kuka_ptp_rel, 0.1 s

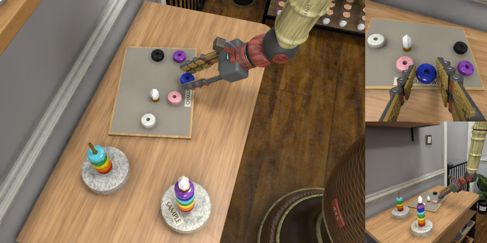R joints 52 20 57 92 140 41 -4, 497 -406 67, 73 -24 -64, -16 -97 19, 40. Torso joints 249. Camera 538 169 830, -1 -50 -87, -100 9 -4

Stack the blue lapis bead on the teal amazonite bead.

PTP_REL {A1 -1.87, A2 -1.14, A3 -0.93, A4 0.87, A5 -0.92, A6 -0.95, A7 1.26}
GRIP(31.1)
